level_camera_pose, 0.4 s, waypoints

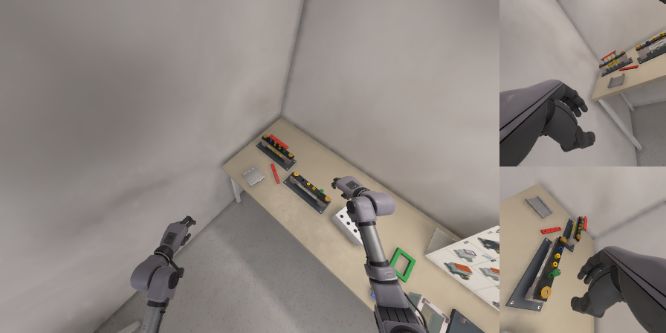R 422 744 267, 26 95 15, -46 -1 89, 34, tips 15 22 124, 23 71 126, 5 71 126, -11 40 66, -27 38 59. L -256 760 99, 9 94 33, -24 34 -91, 38, tips 15 -20 125, 23 -73 125, 5 -73 125, -11 -40 66, -27 -37 59. Base. Head 0 62. Camera 968, 0 88 47, 100 0 0
R605686317526595515454499589034t500500500i500500500m500500500r500500500l500500500 L436690275509594533476534409038t500500500i500500500m500500500r500500500l500500500 B500500500 E500500

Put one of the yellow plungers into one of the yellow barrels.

R624684303530595507476500597033 Lm500499500
